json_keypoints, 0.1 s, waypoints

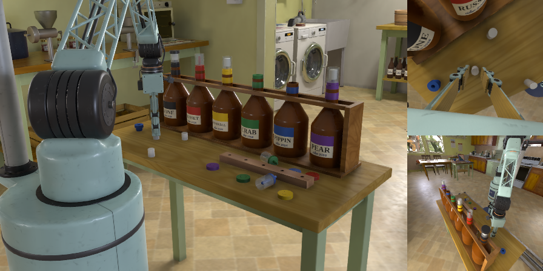R 705 570 46, 0 0 -100, -63 -77 0, 38. Camera -404 -779 586, 68 66 -32, 69 -73 -3
{"arm": {"points": [705.2, 570.2, 165.9, 724.0, 592.9, 45.9, 687.0, 547.7, 45.8]}}

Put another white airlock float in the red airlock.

{"arm": {"points": [705.8, 569.9, 165.9, 718.9, 586.7, 45.9, 692.1, 553.9, 45.9]}}
